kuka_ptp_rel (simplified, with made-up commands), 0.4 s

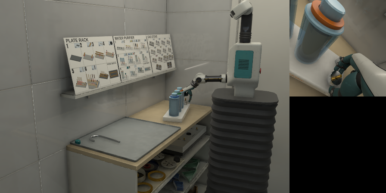R joints -7 56 96 53 -49 3, 427 -500 75, 0 -1 -100, 100 5 0, 40, tips 16 19 125, 24 75 125, 6 74 125, -10 40 62, -21 39 56. Torso joints 425. Base. Camera -51 1721 654, 35 -91 -24, -93 -36 0

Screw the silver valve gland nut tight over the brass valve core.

PTP_REL {A1 14.03, A2 -1.89, A3 -14.82, A4 24.00, A5 -17.68, A6 -47.59}
GRIP(40.1)
SET_ring({ring_x 0.1, ring_y 0.5, ring_z 2.3})
